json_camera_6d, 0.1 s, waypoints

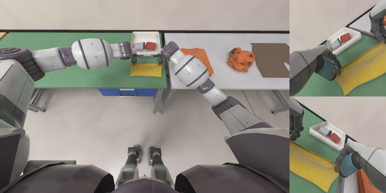R 127 -279 823, 0 40 92, 3 -92 40, 0, tips 23 51 151, 29 73 155, 5 70 154. L -89 -282 825, 1 40 92, -4 92 -40, 0, tips 23 -52 151, 32 -72 154, 5 -70 154. Base. Head 0 63. Camera 1514, 0 -45 -89
{"right": {"position": [0.127, -0.279, 0.823], "rotation": [-0.999, -0.031, 0.010, 0.033, -0.916, 0.399], "gripper": 0.000, "thumb": [0.023, 0.051, 0.151], "index": [0.029, 0.073, 0.155], "middle": [0.005, 0.070, 0.154]}, "left": {"position": [-0.089, -0.282, 0.825], "rotation": [0.999, 0.030, -0.019, -0.036, 0.916, -0.401], "gripper": 0.000, "thumb": [0.023, -0.052, 0.151], "index": [0.032, -0.072, 0.154], "middle": [0.005, -0.070, 0.154]}, "base": [0.000, 0.000, 0.000], "head": [0.001, 1.099]}

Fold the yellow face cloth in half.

{"right": {"position": [0.127, -0.285, 0.817], "rotation": [-0.999, -0.030, 0.013, 0.033, -0.899, 0.436], "gripper": 0.000, "thumb": [0.026, 0.076, 0.140], "index": [0.029, 0.050, 0.145], "middle": [0.006, 0.062, 0.149]}, "left": {"position": [-0.090, -0.287, 0.819], "rotation": [0.999, 0.029, -0.020, -0.035, 0.896, -0.443], "gripper": 0.000, "thumb": [0.026, -0.078, 0.139], "index": [0.029, -0.051, 0.146], "middle": [0.006, -0.061, 0.149]}, "base": [0.000, 0.000, 0.000], "head": [0.001, 1.099]}
